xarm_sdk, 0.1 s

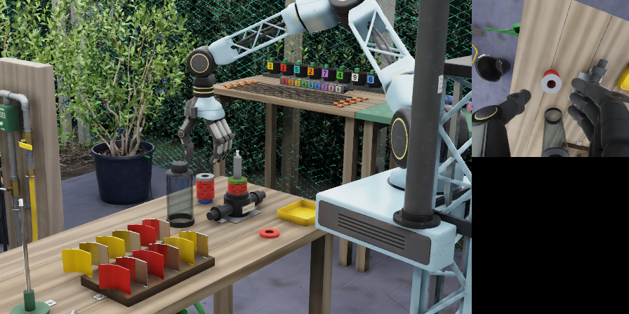R 809 23 158, 0 0 -100, -93 -37 0, 74, tips 0 -49 176, 30 47 178, 0 48 178, -30 47 178. Camera -770 1302 745, 72 -64 -28, -66 -75 0
arm.set_servo_cartesian([809.0, 22.8, 158.0, -180.0, 0.1, -68.3])
arm.set_gripper_position(413)
arm.move_thumb(0.0, -49.5, 175.7)
arm.move_index(30.3, 47.3, 178.0)
arm.move_middle(0.0, 47.9, 178.1)
arm.move_ring(-30.3, 47.5, 177.8)

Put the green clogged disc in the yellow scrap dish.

arm.set_servo_cartesian([802.5, 23.0, 213.4, -180.2, 0.3, -68.4])
arm.move_thumb(0.0, -50.1, 175.6)
arm.move_index(30.3, 46.9, 178.2)
arm.move_middle(0.0, 47.6, 178.0)
arm.move_ring(-30.3, 46.8, 178.0)
